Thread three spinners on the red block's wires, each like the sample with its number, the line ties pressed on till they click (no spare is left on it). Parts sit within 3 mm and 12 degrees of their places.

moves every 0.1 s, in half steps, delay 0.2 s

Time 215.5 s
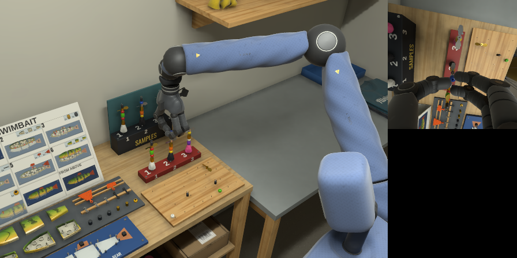C536 R488725547500600500571500429000t500487659i515512661m485506658e598623520

R499502497502502501500
R501506498
R501506498
R499506497
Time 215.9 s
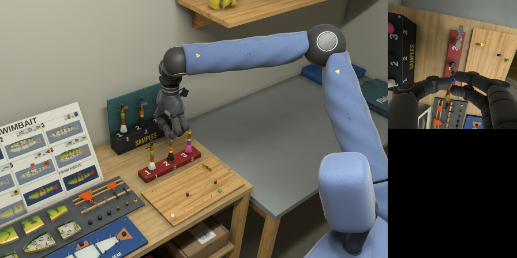C536 R488726547500600500570501429000t500487659i515512661m485506658e598623520

R499508497i500494497
R499508497
R499504497
hold
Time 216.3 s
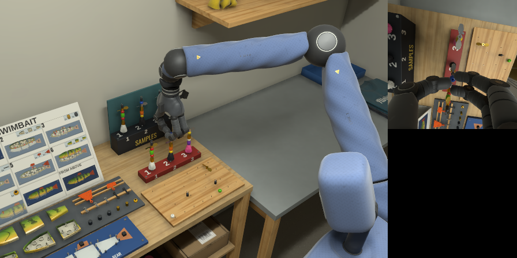C536 R488728547499600501570501429000t500487659i515512661m485506658e599624521

hold
R502504496
R501510498
R499514497
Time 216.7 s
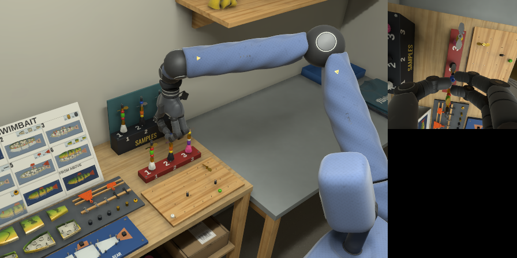C536 R488729547499600501570501429000t500487659i515512661m485506658e598624522

R499514497i500495497m500499500
R499508497t500501499i500498499
Rt500499500i500501500m500501500
Rt500497500i500502500m500503500
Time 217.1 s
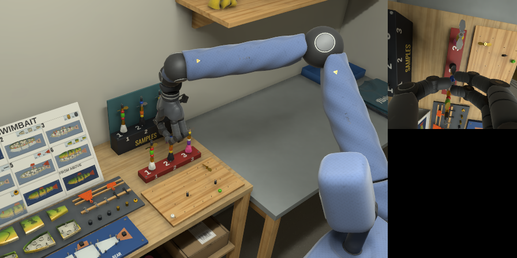C536 R488732547499600501570501429000t500487659i515512661m485506658e598626523

Rt500496500i500503500m500505500
Rt500496500i500504500m500505500
Rt500494500i500506499m500511501
hold
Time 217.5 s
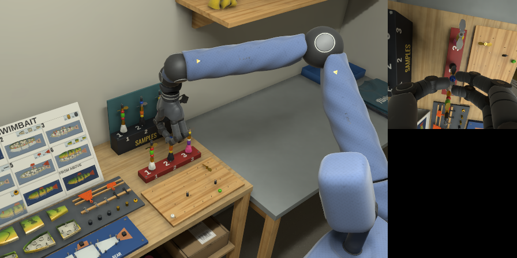C536 R488732547499600501570501429006t500484659i515515661m485509658e598626523

Rm500507501
hold
Rm500502501
hold
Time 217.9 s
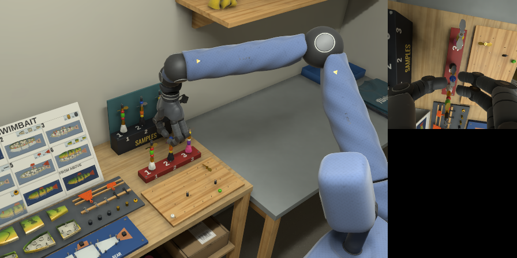C536 R488732547499600501570501429019t500478659i515520660m485519659e598626523

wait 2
R500486496
R501472494
R507460481500504500500
R514462462500512500500t500504500i500496500m500496500e513480484
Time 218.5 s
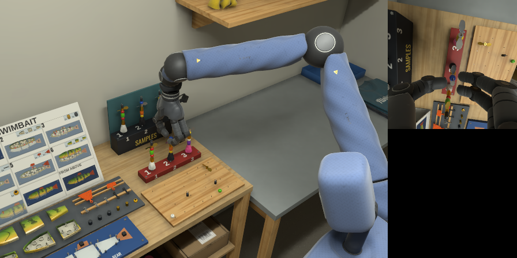C536 R488731547499600501570501429020t500478659i515520660m485520660e598625523

R523482436500526500500t500502499i500499499m500499499
R532510413500540500500t500503500i500497500m500497500
R534540410498552499500t500501499i500499499
R531564419498560499500t500501500i500498500
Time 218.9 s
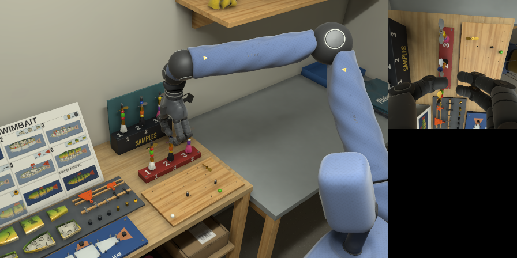C536 R492726537499600501560501420015t500481658i515518660m485518660e603622521

R529580425498566499500m500499500e505548554
R529584425498566499500t500499501i500501501e497550550
R528580427498562499500t500501500i500500501e492554547
R525576432498558499500e488554543
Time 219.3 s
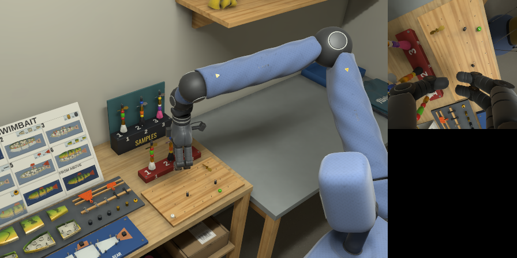C536 R499740520499600501518501402013t500481658i515517660m485517660e607629530

R519560449498548499500t500501500i500499500e487544534
R513536466498536499500e493530523
R504516482499520502500
R502504492
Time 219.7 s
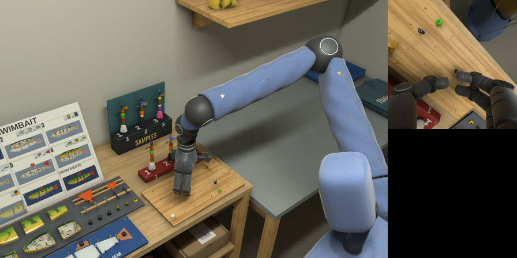C536 R504755508500600501480501402012t500482659i515517660m485517660e605638538

R501498498498502499500
hold
hold
R499504497
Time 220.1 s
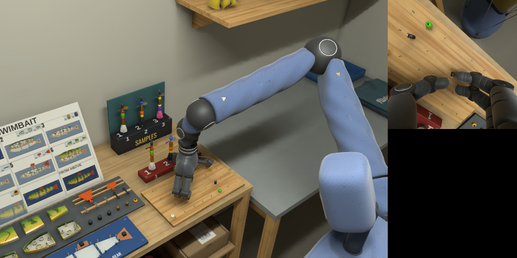C536 R504756507500600500473500404012t500482659i515517660m485517660e605640540

R498510499
R498518499
R499520497
R499516497
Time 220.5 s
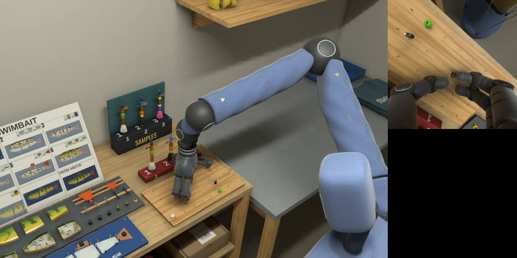C536 R504758507500600500473500404012t500482659i515517660m485517660e605641540

R499510497
hold
hold
Rt500504500i500495500m500496500
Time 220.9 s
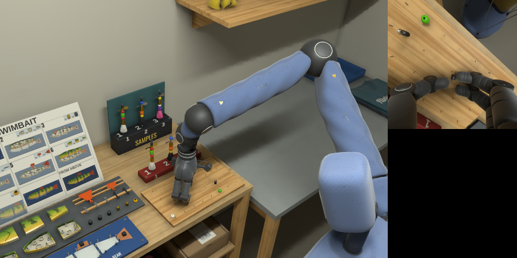C536 R504762507500600500473500404012t500482659i515517660m485517660e603643542

Rt500505500m500495500
Ri500495500m500495500
Rt500504500i500495500m500495500
Rt500504500i500498500m500495500
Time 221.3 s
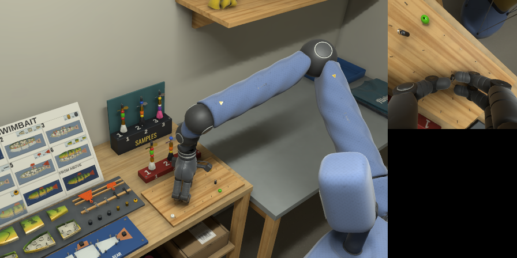C536 R504762507500600500473500404004t500486659i515513660m485513660e603643542

Rt500499500m500500499
Rt500500498i500498498m500500499
Rt500502497i500496497m500499498
Rt500504497i500496497
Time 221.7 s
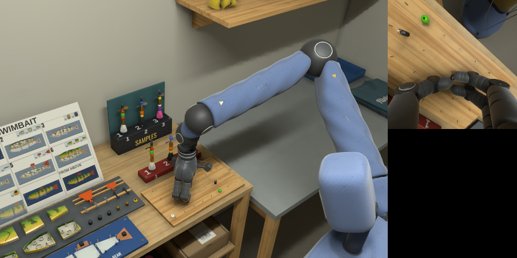C536 R504761507500600500473500404001t500487659i515512661m485509660e603643542

Ri500496498m500498499
Rm500498500
hold
Rt500504498i500495498
Rt500505498i500494498
R499494497t500507497i500493497m500498499
